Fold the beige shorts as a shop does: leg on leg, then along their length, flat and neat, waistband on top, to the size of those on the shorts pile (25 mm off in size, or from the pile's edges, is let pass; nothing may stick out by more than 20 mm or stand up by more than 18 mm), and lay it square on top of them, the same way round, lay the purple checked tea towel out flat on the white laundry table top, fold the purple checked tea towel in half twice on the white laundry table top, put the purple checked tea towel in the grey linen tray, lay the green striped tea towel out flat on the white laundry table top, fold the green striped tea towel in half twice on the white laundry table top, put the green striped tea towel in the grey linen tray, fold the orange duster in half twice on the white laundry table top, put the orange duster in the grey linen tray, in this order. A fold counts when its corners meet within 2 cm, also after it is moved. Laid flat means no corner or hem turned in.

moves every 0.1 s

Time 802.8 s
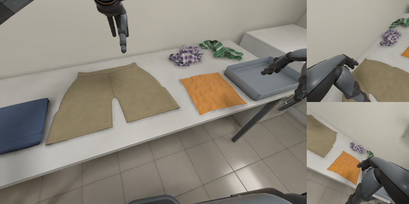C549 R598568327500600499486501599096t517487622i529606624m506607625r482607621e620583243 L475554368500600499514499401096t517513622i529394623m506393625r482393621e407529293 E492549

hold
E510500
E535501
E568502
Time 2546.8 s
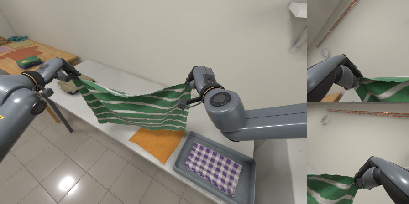C543 R534574355488573567513434574000t512543624i524549624m506554627r487547621e612520268 L422573369527573562495566425000t515459624i524448626m506450624r487452621e385596245 E507543

B500500583
B500500585
L500500499 B500500585
B500500585
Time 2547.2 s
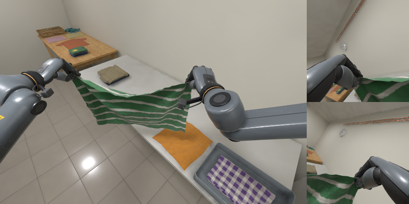C543 R534574355488573567513434574000t512543624i524548624m506555627r487547621e612520268 L422573369527573562495566425000t515459624i524448626m506450624r487452621e385596244 E507543

B500500585
B500500584
Ri499484492 B500500582
B500500579
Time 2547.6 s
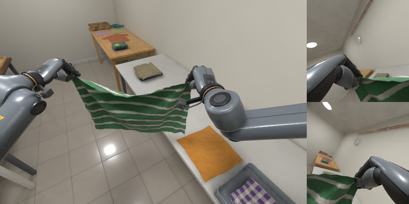C543 R534574355488573567513434574000t512543624i524548624m506555627r487547621e612520268 L422573369527573562495566425000t515459624i524448626m506450624r487452621e385596244 E507543

B500500576
B500500574
B500500571
B500500567
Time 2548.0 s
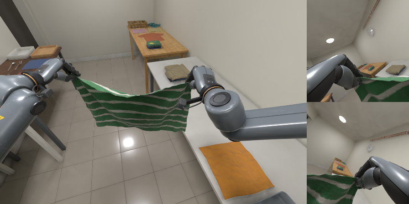C543 R534574355488573567513434574000t512544624i524548624m506555627r487547621e612520268 L422573369527573562495566425000t515459624i524448626m506450624r487452621e385596244 E507543

L500499500 B500500562
B500500557
B500500552
B500500546
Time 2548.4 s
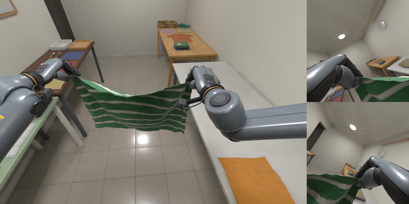C543 R534574355488573567513434574000t511544623i524548624m506556628r487547621e612520268 L422573369527573562495566425000t515459624i524448626m506450624r487452621e386596245 E507543

R502500500m500484492 L502500500 B500500541
B500500535
B500500530
B500500524
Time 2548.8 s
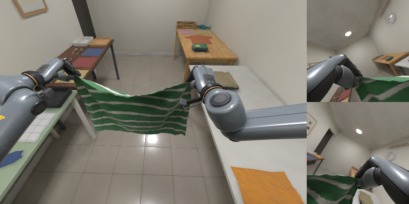C543 R534574355488573567513434574000t511544623i524548624m506556628r487547621e611520269 L422573369527573562495566425000t515459624i524448626m506450624r487452621e385596244 E507543

R501500499 B500500518
R502500499 L502499500 B500500511
hold
L501500500 B502500500
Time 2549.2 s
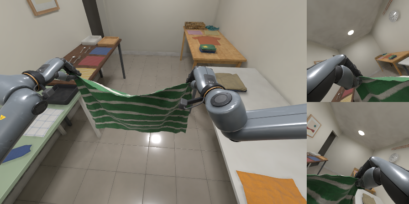C543 R535574355488573567513434574000t511544623i524547624m506556628r487547621e612521268 L423573369527573562495566425000t515459624i524448626m506450624r487452621e386597245 E507543

B507500499
B514500499
L500501503 B519500500
B524500500
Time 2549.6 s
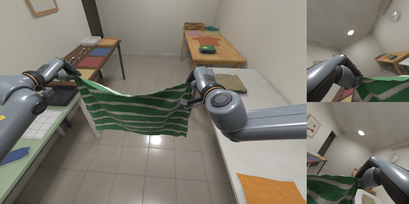C543 R535574355488573567513434574000t511544623i524547624m506556628r487547621e612521268 L423573370527573563495566425000t515459624i524448626m506450624r487452621e386597246 E507543

B530500500
R500500501 B535500500
B540500500
B544500500
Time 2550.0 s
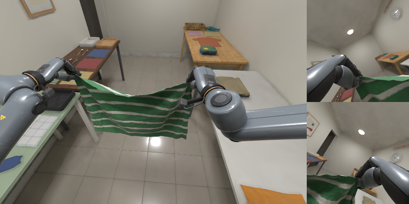C543 R535574355488573567513434574000t511544623i524547624m506556628r487547621e612521268 L423573370527573563495566425000t515459624i524448626m506450624r487452621e386597246 E507543

B549500500
B553500500
B557500500
B560500501
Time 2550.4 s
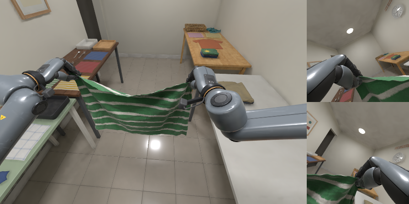C543 R535574355488573567513434574000t511544623i524547624m506556628r487547621e613521271 L423573370527573563495566425000t515459624i524448626m506450624r487452621e386597249 E507543

B563501501
B565501501
B567500499
B569500498
